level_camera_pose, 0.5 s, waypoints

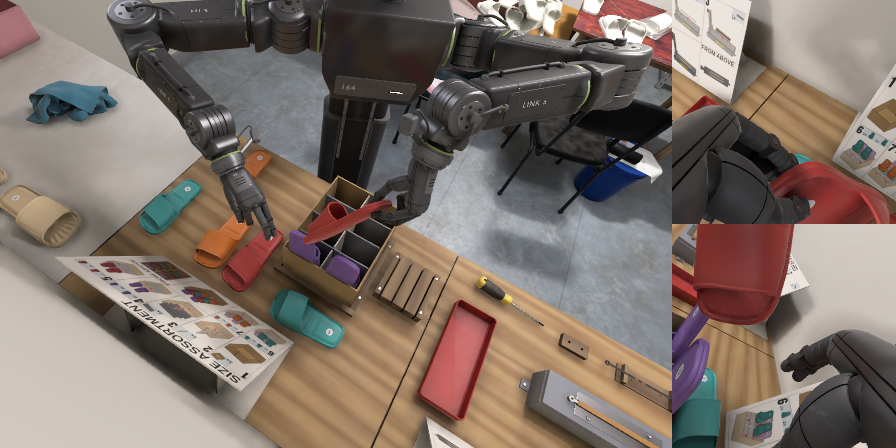R -90 624 369, 15 96 -22, 55 -27 -79, 81, tips 12 -8 104, 20 86 105, 5 87 105, -8 34 56, -18 33 50. L 126 494 328, -64 76 9, -36 -40 84, 7, tips 13 -26 104, 21 -46 106, 6 -47 105, -8 -35 48, -18 -35 43. Base. Camera 1690, 9 86 51, 99 -11 0
R478656342515596478555473421081t500500500i500500500m500500500r500500500l500500500 L532623332436576509464460584007t500500500i500500500m500500500r500500500l500500500 B500500500

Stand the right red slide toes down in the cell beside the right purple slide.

R473688358494599484583496444081 L533625337458589515491480598000t503484495i498508497m499505497l500501501 B500500501
